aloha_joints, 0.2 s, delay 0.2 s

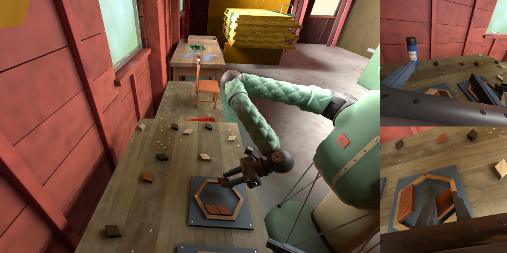R joints 99 18 -100 123 -138 98 110, 684 99 67, 80 -7 -59, -9 -100 0, 34. L joints 5 69 16 126 -99 34 -5, 698 444 239, 85 -51 -11, -52 -84 -12, 110. Torso joints 514. Base. Camera 857 552 657, -4 -81 -59, -100 3 3
[0.079, 1.211, 0.273, 2.200, -1.725, 0.597, -0.086, 1.00, 1.721, 0.316, -1.749, 2.145, -2.408, 1.718, 1.925, 0.31, 0.514, 0.000, 0.000, 0.000]

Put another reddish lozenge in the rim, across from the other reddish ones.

[0.078, 1.211, 0.274, 2.200, -1.726, 0.597, -0.086, 1.00, 1.716, 0.314, -1.752, 2.151, -2.415, 1.713, 1.923, 0.27, 0.514, 0.000, 0.000, 0.000]
